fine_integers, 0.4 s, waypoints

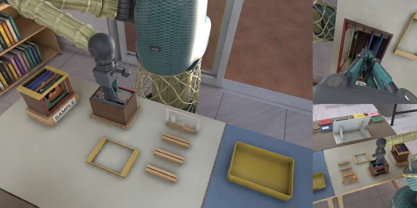R 594 -43 116, -1 0 -100, 100 -4 -1, 1. Camera 1184 362 804, -64 -23 -73, -34 94 0
59424,-4281,11581,-22682,-21708,131,119

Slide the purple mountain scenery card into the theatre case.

59438,-4286,11547,-22681,-21709,134,1119
